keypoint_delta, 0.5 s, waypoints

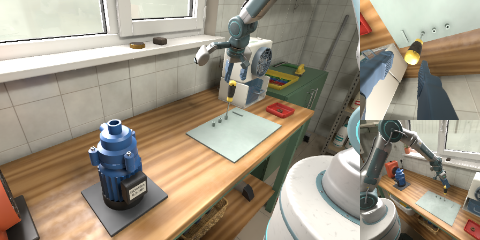R 224 312 915, 1 91 40, -99 7 -13, 54. Base. Camera 539, 2 50 86, 100 -3 0

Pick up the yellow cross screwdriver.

R517481529462515488509517400 B501500500
